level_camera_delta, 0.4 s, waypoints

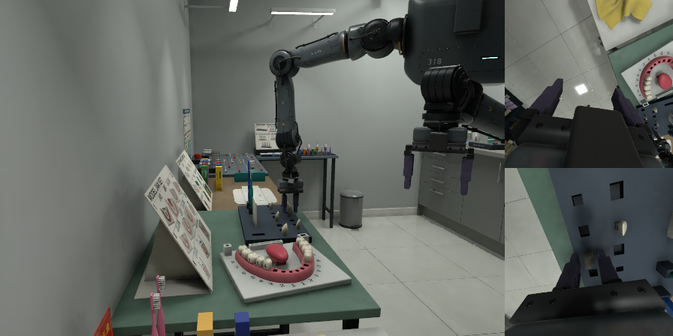R 150 413 1311, 0 100 0, -100 0 -10, 34. L 386 168 695, 0 100 0, -86 0 51, 94. Base. Camera 467, 0 18 98, 100 1 0

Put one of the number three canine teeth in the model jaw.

R500509500500500500466 L500500500
